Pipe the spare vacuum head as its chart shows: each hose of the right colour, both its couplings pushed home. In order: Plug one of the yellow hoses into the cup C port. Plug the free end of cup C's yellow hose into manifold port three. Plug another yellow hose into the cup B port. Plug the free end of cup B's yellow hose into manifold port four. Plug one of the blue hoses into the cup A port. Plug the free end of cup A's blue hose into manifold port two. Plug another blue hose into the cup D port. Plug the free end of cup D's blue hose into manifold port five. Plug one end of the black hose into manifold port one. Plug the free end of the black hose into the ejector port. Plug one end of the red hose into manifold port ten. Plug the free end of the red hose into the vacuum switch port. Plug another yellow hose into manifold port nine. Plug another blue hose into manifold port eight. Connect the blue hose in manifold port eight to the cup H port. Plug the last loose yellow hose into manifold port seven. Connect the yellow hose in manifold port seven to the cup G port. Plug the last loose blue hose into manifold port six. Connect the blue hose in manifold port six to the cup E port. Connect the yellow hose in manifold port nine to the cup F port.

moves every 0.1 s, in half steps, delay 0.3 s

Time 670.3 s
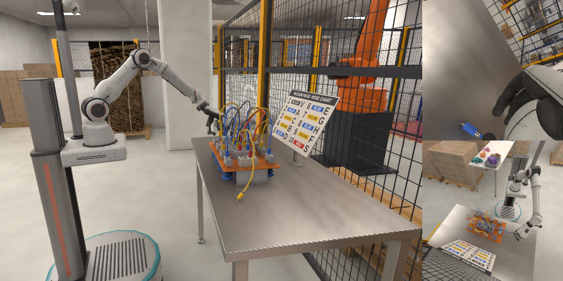C516 R510608640501592461600500504017t524540655i524594657m509562605r486557594l469555584e409489608

R497530489500502500500
R498520491
R500510494
R499502496
hold
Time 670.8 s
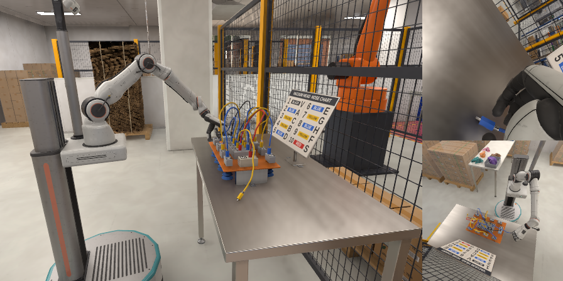C516 R509619638497593463600501494017t524539655i524594657m509562605r486557594l469555584e412494610

hold
Rt500505500i500495500
hold
Ri501495500
Rt500502500i501495500
Ri501495500
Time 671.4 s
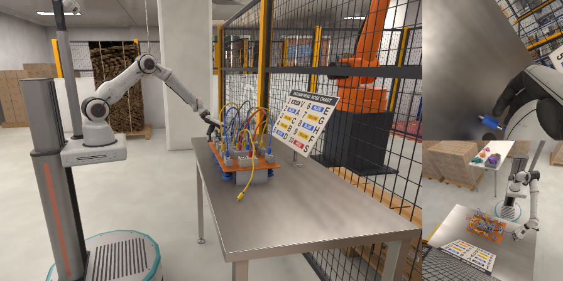C516 R510620637497593463600501494016t524540655i524593657m509562605r486557594l469555584e412494610

Rt500502500i500495500
Rt500503500i500495500
Rt500504500i500494500
Rt500504500i501494500
Rt500504500i501494500
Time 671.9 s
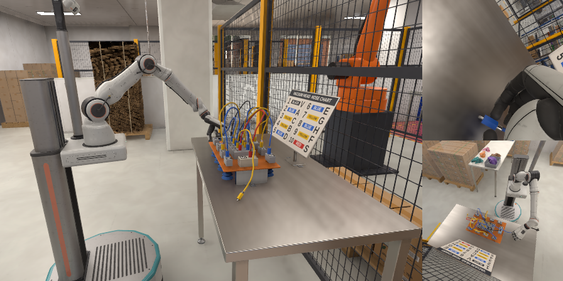C516 R510620637497593463600501494006t524546655i525585657m509562605r486557594l469555584e412494610

Rt500504499i500497499
Rt500501499i500498498r500500499
Rt501503498i501496497m500500497r500500496l501501497
Rt501503498i501495497m500500495l501501496
Rt501506497i501494497r500500496
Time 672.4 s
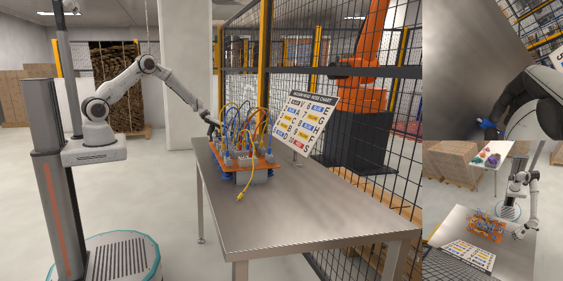C516 R510620637497593463600501494000t524550655i526579658m509562605r486557594l469555584e412494610

Ri501493497m500500495r500500496l501501496
Rm500500496r500500496
Rm500500496r500501496l501501497
Ri501494497m500500496r500501496l500501497
R498496499t501509496i501492496m500500496l500501497
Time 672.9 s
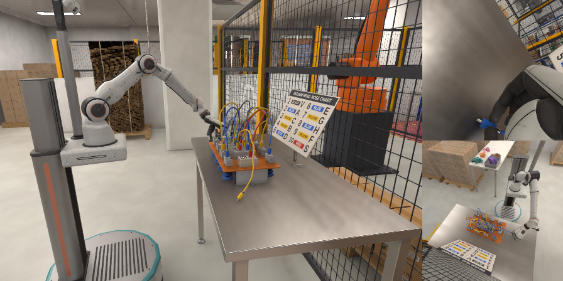C516 R510620637497593463600501494000t524550655i526578657m509562599r486557588l470557579e412494610

R498490499t501510496i501491496m500501498r499502498l500500499
R498484499t501511495i502490495m500501501r499501500l500499501
R498482499r499501501
R498480499498496499500t501512495i502489494m500500502
R498474499496492499500t502512495i502488494r500500501l501500501
